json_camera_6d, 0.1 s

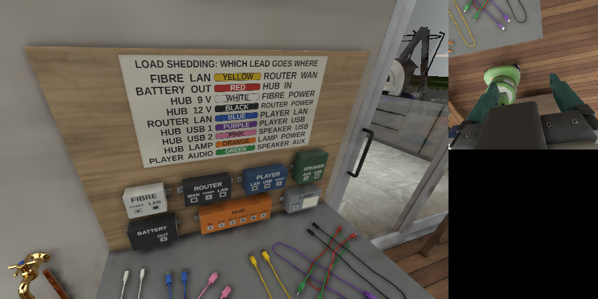R 551 125 223, 0 90 44, 96 -12 25, 94. Base. Head -16 26. Camera 653, 0 -90 -44
{"arm": {"position": [0.551, 0.125, 0.223], "rotation": [-0.276, -0.423, 0.863, 0.961, -0.121, 0.248], "gripper": 0.094}, "base": [0.000, 0.000, 0.000], "head": [-0.279, 0.455]}

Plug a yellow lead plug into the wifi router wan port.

{"arm": {"position": [0.548, 0.127, 0.229], "rotation": [-0.276, -0.423, 0.863, 0.961, -0.121, 0.248], "gripper": 0.094}, "base": [0.000, 0.000, 0.000], "head": [-0.279, 0.455]}
